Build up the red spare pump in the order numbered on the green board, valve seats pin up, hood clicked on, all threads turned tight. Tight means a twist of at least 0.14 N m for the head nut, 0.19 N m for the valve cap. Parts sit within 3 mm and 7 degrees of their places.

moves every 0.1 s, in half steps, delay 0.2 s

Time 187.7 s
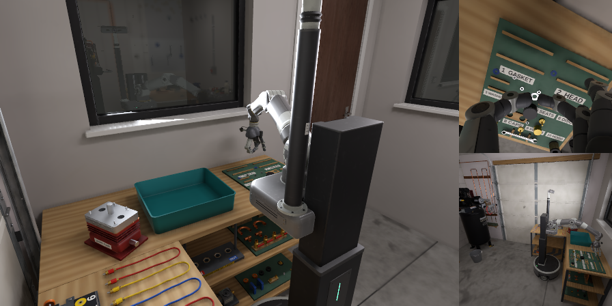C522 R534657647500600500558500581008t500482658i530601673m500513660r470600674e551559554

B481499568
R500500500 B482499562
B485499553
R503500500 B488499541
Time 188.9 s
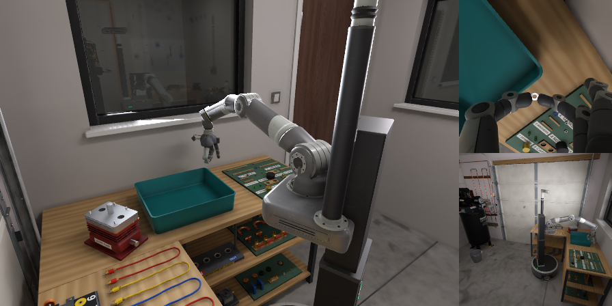C522 R466656607500600500521500598008t500482658i530601673m500513660r470600674e518559528

B534502566
B533502563
B529501555
B522501543
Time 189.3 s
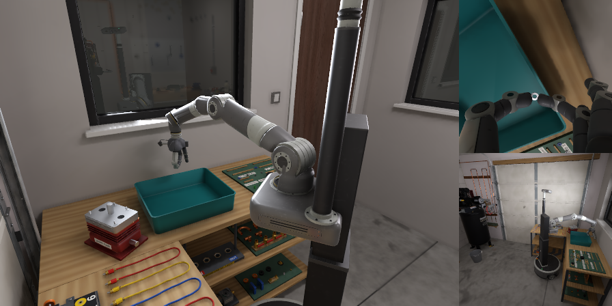C522 R422657588500600500501500600008t500482658i530601673m500513660r470600674e489559521

R504498502 B515500530
R504496502 B507500514
R504498504
hold
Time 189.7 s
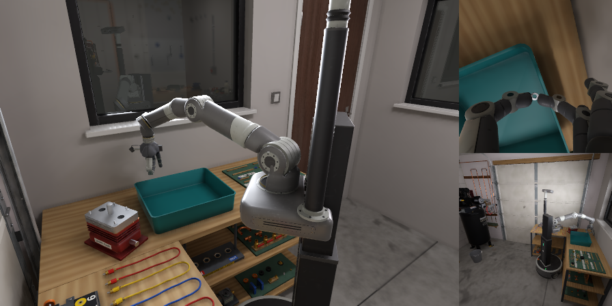C522 R394657570500600500487500599008t500482658i530601673m500513660r470600674e470559513

hold
R499500499
hold
hold
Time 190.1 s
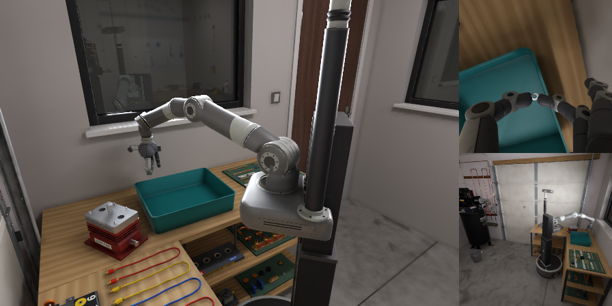C522 R394657570500600500487500599008t500482658i530601673m500513660r470600674e469559513

R488496468
R474494435500498500500
R467490414500496500500
R464490409500496500500
